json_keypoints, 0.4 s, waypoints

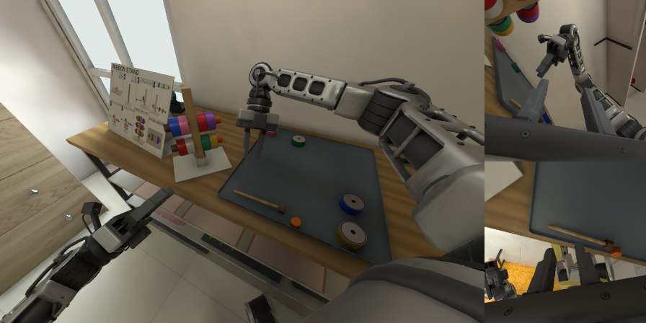R 446 -202 114, -40 32 -86, -33 -93 -19, 27. L 388 41 120, 26 -90 36, -69 9 72, 46. Base. Head -23 42. Camera 117 -33 416, 69 -29 -67, -39 -92 0
{"right": {"points": [494.4, -239.8, 216.8, 453.9, -179.8, 118.2, 438.6, -223.4, 109.3]}, "left": {"points": [357.1, 149.0, 76.4, 365.6, 44.5, 143.5, 411.2, 38.5, 95.5]}, "base": [0.0, 0.0, 0.000], "head": [-0.399, 0.731]}

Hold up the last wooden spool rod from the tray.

{"right": {"points": [444.6, -212.1, 200.7, 397.3, -178.2, 93.1, 402.1, -224.5, 86.7]}, "left": {"points": [282.3, 136.3, 57.4, 320.5, 41.9, 129.2, 342.8, 27.9, 68.1]}, "base": [-0.1, 0.0, 0.000]}
